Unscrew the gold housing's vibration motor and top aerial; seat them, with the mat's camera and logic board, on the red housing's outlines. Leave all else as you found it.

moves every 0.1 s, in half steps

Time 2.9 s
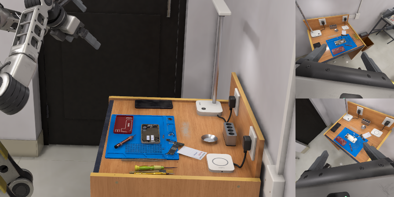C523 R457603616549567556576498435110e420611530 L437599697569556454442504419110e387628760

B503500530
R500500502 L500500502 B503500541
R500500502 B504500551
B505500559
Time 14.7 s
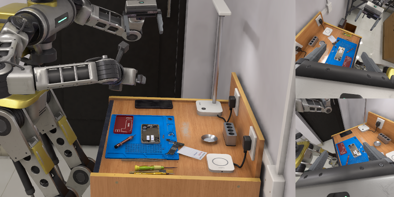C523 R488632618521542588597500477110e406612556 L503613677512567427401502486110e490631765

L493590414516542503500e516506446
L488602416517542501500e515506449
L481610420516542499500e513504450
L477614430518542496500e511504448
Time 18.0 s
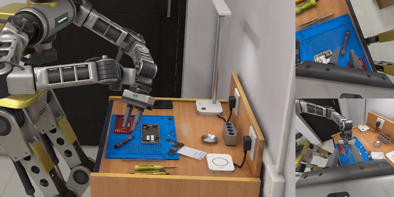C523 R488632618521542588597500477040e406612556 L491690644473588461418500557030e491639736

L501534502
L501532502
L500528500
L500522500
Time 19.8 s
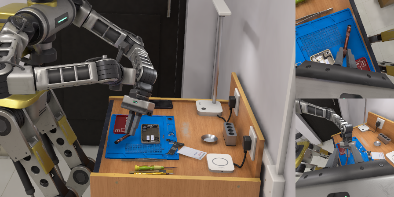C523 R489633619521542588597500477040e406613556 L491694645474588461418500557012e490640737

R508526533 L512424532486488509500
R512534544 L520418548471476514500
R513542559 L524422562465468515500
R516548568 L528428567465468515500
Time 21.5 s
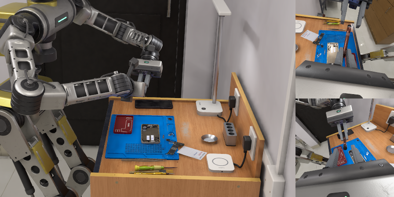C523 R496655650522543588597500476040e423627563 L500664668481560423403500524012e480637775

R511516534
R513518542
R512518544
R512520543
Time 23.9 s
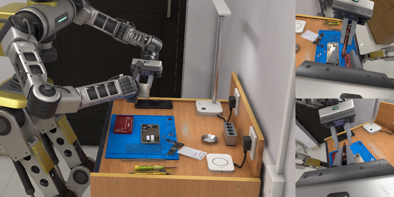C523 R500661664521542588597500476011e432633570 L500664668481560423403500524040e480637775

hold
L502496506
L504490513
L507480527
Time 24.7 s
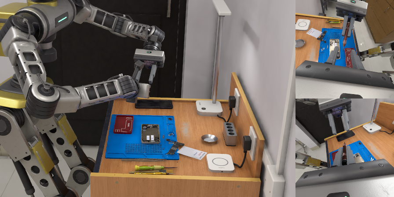C523 R500661662521542588597500476011e431632569 L503657682481560423403500523040e475631785

R505482484492518513500 L511498601
R512488492488528521500e513446483 L512502595
R513498500485536526500e529438491 L509504581
R514506504483538531500 L509504573
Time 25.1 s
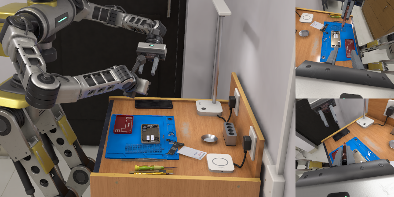C523 R501658660531553579590510458011e434622566 L505657702481560422403500524040e466624797

R513510508481540533500 L508502565
R516512512479542534500e543492524 L507502554
R517514513479546534500e547514535 L505504549
R519516515479552538500 L505504542
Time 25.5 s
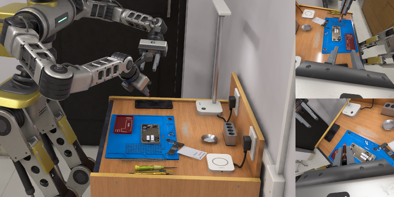C523 R504661662536571560569522431011e443618570 L507657714481560422403500524040e460619801

R522516516475558541500 L504502532
R521516519472560545500 L502500518
R516518518473560546500
R512518517475558546500
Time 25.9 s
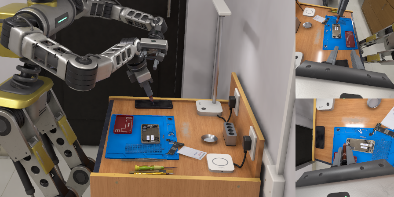C523 R509664666529591529526522406011e460616586 L507658719481560422403500524040e459617803

R509518514474558544500
R506520511472558545500
R504520511474560542500
R503522510486566528500
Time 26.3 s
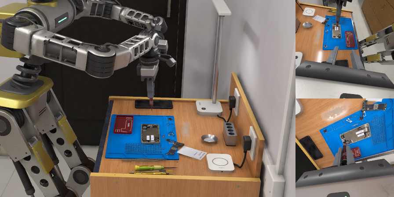C523 R510669669504600503479504402011e471614606 L507658719481560423403500524040e459617803

R505520509495574510500
R504520507501576502500
R504522507502578499500
R504524505500578500500
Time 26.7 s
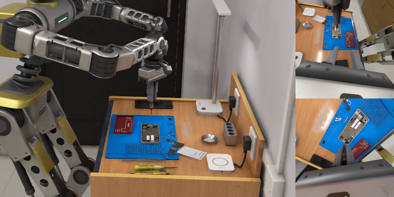C523 R511673671500600500430500429011e471617610 L507658719481560423403500524040e459617803

R503524503500578500500
R503526501500578500500
R500526500500576500500
R500524500500566500500
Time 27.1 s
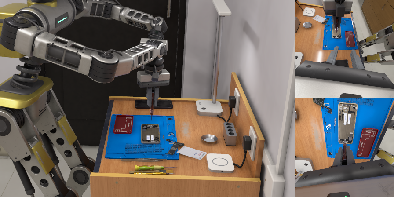C523 R511679671500600500402500478011e471621612 L507658719481560423403500524040e459617803

R500520500500556500500
R500514500500544500500
R500510500500530500500
R500506500500516500500
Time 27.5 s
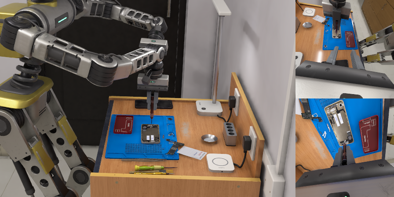C523 R511682671500600500401500511011e470624612 L507658719481560423403500524040e459617803

hold
hold
hold
hold
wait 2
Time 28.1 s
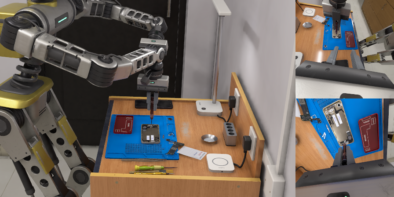C523 R511682671500600500401500514011e470624612 L507658719481560423403500524040e459617803

R500502500500488500500
R501506502500478500500
R501510502500482500500
R498510501
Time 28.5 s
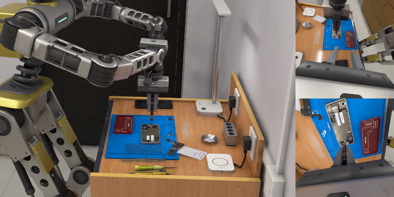C523 R512684672500600500400500503011e470624613 L507658719481560423403500524040e459617803

R498508501
R500506500
hold
R500504500
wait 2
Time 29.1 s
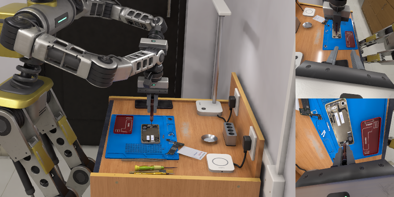C523 R511685672500600500400500503011e470625613 L507658719481560423403500524040e459617803

R500504500499454498500
R500504500499408498500
R500504500500390500500
R500504500500388500500
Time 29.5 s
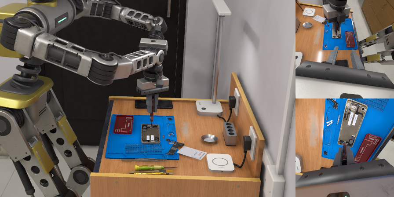C523 R511685672500600500412500452011e470623613 L507658719481560423403500524040e459617803

R500504500500386500500
R500504500500386500500
R500504500500386500500
R500504500500388500500
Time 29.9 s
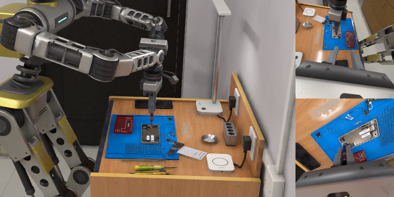C523 R511685672500600500476500403011e471620613 L507658719481560423403500524040e459617803

R500504500500388500500
R500504500500386500500
R500504500500386500500
R500504500500386500500
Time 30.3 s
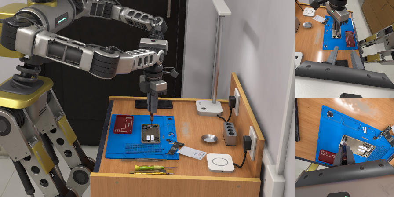C523 R511685672500600500564500423011e472618613 L507658719481560423403500524040e459617803

R500504500500386500500
R500504500500386500500
R499504498500388500500
R499504498500388500500
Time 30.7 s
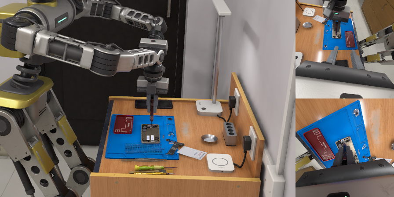C523 R511685672500600500600500495011e472616613 L507658719481560423403500524040e459617803

R499504498500386500500
R499504498500386500500
R499504498500386500500
R499504498500386500500
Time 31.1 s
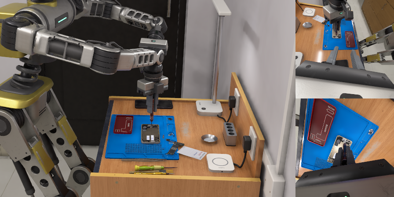C523 R511685672500600501578500563011e472615612 L507658719481560423403500524040e459617803

R499504498500388500500
R500504500498388501500
R500504500498386501500
R500504500500394500500
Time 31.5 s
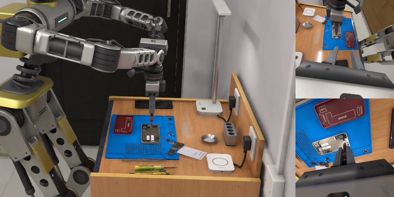C523 R511685672500600500497500600011e473613613 L507658719481560423403500524040e459617803

R500504500500432500500
hold
hold
hold
R499502498
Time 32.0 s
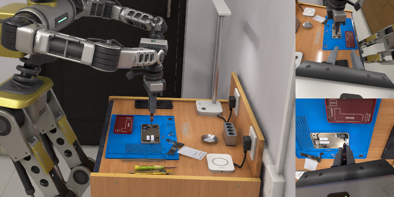C523 R511685672500600500477500597011e473613613 L507658719481560423403500524040e459617803

R499500498
R500496500
R500494500500506500500
R500494500500546500500
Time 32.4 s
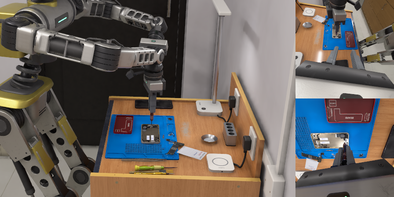C523 R511684672500600500483500598011e473613613 L507658719481560423403500524040e459617803

R499498498500588500500
R500500500500608500500
R501500502500610500500
R501500502500612500500
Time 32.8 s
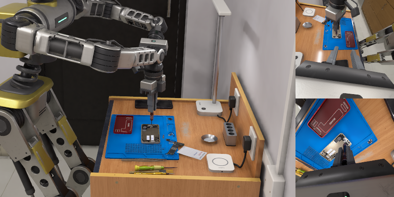C523 R511684672500600500548500587011e473613613 L507658719481560423403500524040e459617803

R500500500500612500500
R499500498500612500500
R500500500500612500500
R500500500500612500500
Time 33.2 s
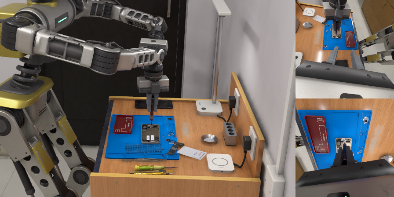C523 R511684672500600500599500513011e472615613 L507658719481560423403500524040e459617803

R500500500500612500500
R500500500500612500500
R500500500500612500500
R500500500500612500500
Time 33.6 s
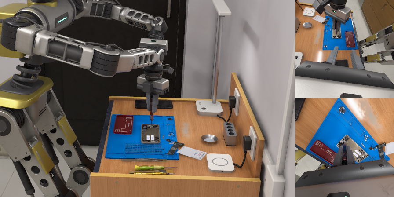C523 R511684672500600500577500436011e472616612 L507658719481560423403500524040e459617803

R500500500500612500500
R499500498500612500500
R500500500500612500500
R500500500500612500500
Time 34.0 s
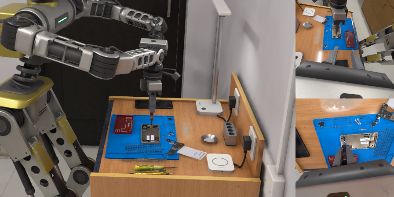C523 R511684672500600501505501400011e472618612 L507658719481560423403500524040e459617803

R501500502498612501500
R500500500498612501500
R500500500500612500500
R500500500500612500500
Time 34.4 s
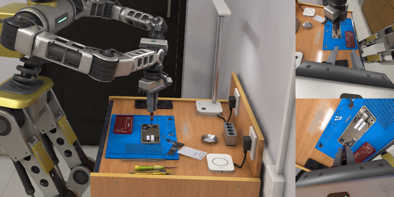C523 R511684672500600500437500422011e471620612 L507658719481560423403500524040e459617803

R500500500500612500500
R500500500500612500500
R500500500500604500500
R500500500500566500500
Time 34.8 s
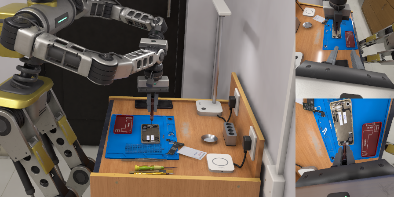C523 R511684672500600500400500491011e470623612 L507658719481560423403500524040e459617803

R500500500500526500500
hold
hold
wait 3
R500502500
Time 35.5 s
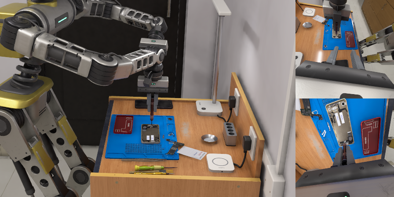C523 R511684672500600500400500503011e470623612 L507658719481560423403500524040e459617803

R500504500
R500504500
R500504500
R500504500
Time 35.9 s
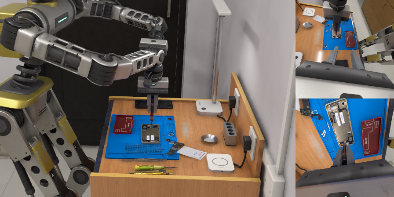C523 R512685671500600500400500503011e470623613 L507658719481560423403500524040e459617803

R500504500
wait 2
R500500500
R498498501
hold
R500500500
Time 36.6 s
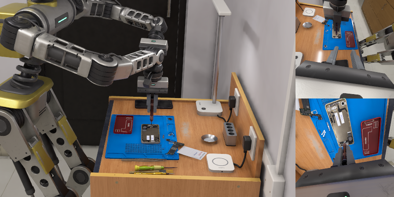C523 R511685672500600500400500503011e470623613 L507658719481560423403500524040e459617803

R502502499
R500504500
hold
R500504500
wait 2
R500504500500454500500
